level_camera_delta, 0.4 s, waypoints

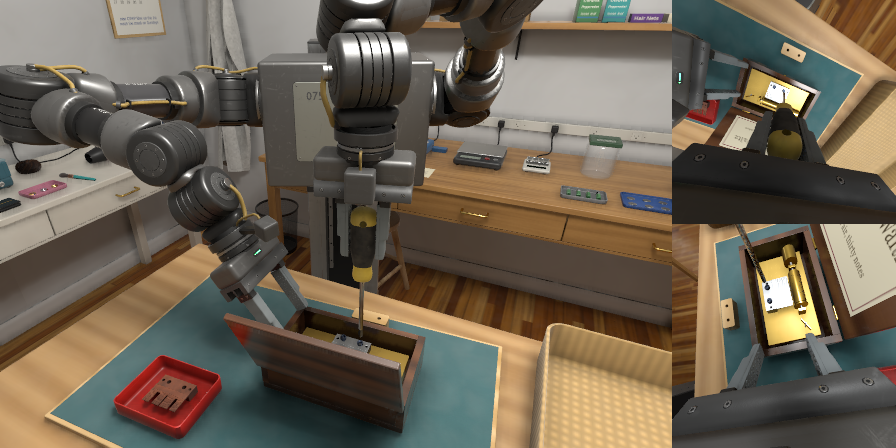R -74 406 480, 53 82 -22, -38 0 -92, 59. L 32 266 446, 0 100 0, 98 0 -21, 32. Camera 488, 0 47 88, 100 1 0

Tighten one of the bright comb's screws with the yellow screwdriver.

R500504499501500500501 L503503501500390500468
